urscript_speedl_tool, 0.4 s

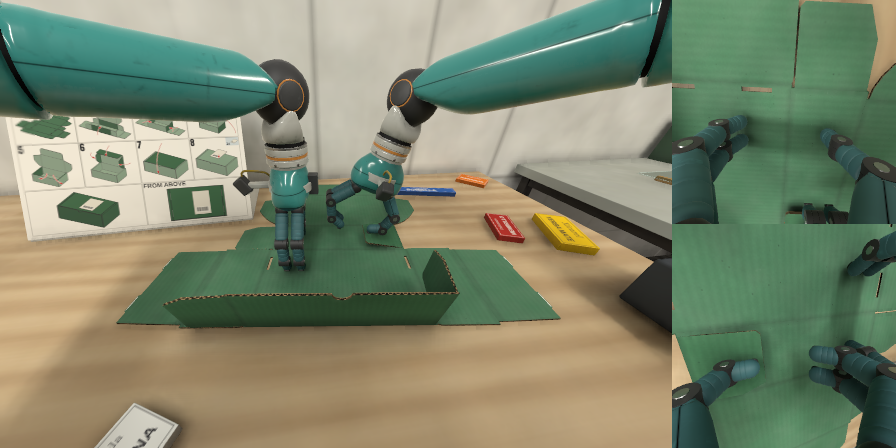R 35 246 363, -32 95 -1, -95 -32 -2, 47, tips 0 -32 129, 12 32 131, -12 32 130. L -69 251 320, 0 100 -1, -1 1 100, 80, tips 0 49 145, 12 -48 147, -12 -48 147. Base. Head 0 33. Camera 270, 0 54 84, 100 0 0

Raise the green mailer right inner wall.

speedl(in_tool([0.000, -0.021, -0.192, 0.08, 0.01, 0.00]), a=5) # right
rq_move(158) # right
set_thumb([0.000, 0.000, 0.000]) # right
set_index([0.000, 0.000, 0.000]) # right
set_middle([0.000, 0.000, 0.000]) # right
speedl(in_tool([0.000, 0.000, 0.000, 0.00, 0.00, 0.00]), a=5) # left
rq_move(123) # left
set_thumb([0.000, 0.002, 0.002]) # left
set_index([0.000, 0.000, 0.000]) # left
set_middle([0.000, 0.000, 0.000]) # left
set_base([0.000, 0.000, 0.000])
set_head([0.00, 0.00])
